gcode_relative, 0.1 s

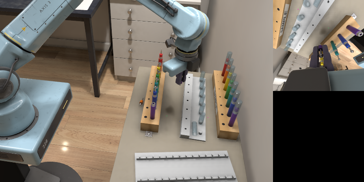R 597 172 149, 0 0 -100, -67 -74 0, 10. Camera 546 -500 684, -11 74 -67, 99 15 1

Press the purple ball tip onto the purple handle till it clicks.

G91 G1 X-15.8 Y-17.2 Z1.5 A0.0 B0.0 C0.0 S0.0
